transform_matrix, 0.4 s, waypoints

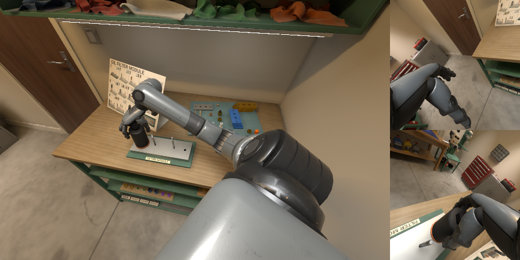R 591 -211 120, 0 -1 -100, 49 87 0, 73, tips 17 2 124, 28 91 125, 6 91 125, -13 40 67. L 542 272 255, 0 0 -100, -100 0 0, 96, tips 17 13 122, 29 -106 123, 6 -107 125, -18 -107 121. Base. Head -48 48. Camera 103 -59 624, 45 -50 -74, -74 -67 0
right matrix: -0.869 0.495 0.004 0.591 0.495 0.869 -0.005 -0.211 -0.007 -0.002 -1.000 0.120; gripper: 0.073; thumb: 0.017 0.002 0.124; index: 0.028 0.091 0.125; middle: 0.006 0.091 0.125; ring: -0.013 0.040 0.067
left matrix: 0.000 -1.000 0.000 0.542 -1.000 0.000 0.000 0.272 0.000 0.000 -1.000 0.255; gripper: 0.096; thumb: 0.017 0.013 0.122; index: 0.029 -0.106 0.123; middle: 0.006 -0.107 0.125; ring: -0.018 -0.107 0.121
base: 0.000 0.000 0.000
head: -0.839 0.839

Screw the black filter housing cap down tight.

right matrix: -0.947 0.321 0.004 0.592 0.321 0.947 0.005 -0.212 -0.002 0.006 -1.000 0.122; index: 0.028 0.090 0.125; middle: 0.006 0.092 0.125; ring: -0.013 0.040 0.066
left matrix: 0.000 -1.000 -0.001 0.542 -1.000 0.000 0.000 0.273 0.000 0.001 -1.000 0.255
